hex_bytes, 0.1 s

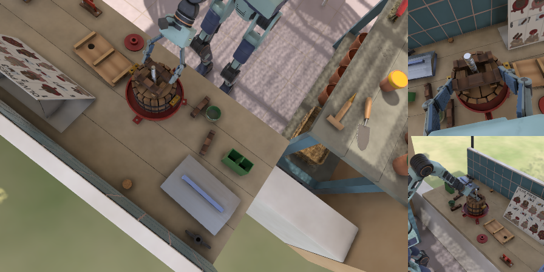R -32 800 447, -38 76 -53, -81 0 59, 109. Base. Camera 1019, 15 96 25, 99 -16 0

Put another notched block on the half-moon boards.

7F37FE80F8138007EA4A7800800800
